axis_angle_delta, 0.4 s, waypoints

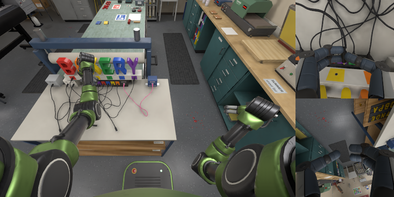R 423 -486 175, 49 12 -86, 11 98 19, 18, tips 0 -18 130, 12 17 130, -12 17 130. L 696 425 106, -2 -7 -100, 5 100 -7, 2, tips 0 8 125, 12 -11 130, -12 -11 131. Base. Head 0 55. Camera 106 -4 760, 57 0 -82, 0 -100 0

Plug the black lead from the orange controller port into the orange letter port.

right position: 0.0 0.2 0.1; rotation: -0.92 0.03 -0.39 0.2; gripper: 1.8; thumb: 0.0 0.0 0.0; index: 0.0 0.1 0.0; middle: 0.0 0.1 0.0
left position: 0.0 0.2 -0.1; rotation: -1.00 -0.03 -0.07 0.2; gripper: 0.0; thumb: 0.0 -1.6 -1.1; index: 0.0 1.6 -1.0; middle: 0.0 1.8 -1.2
base: -0.1 8.1 -0.1
head: 0.1 0.0
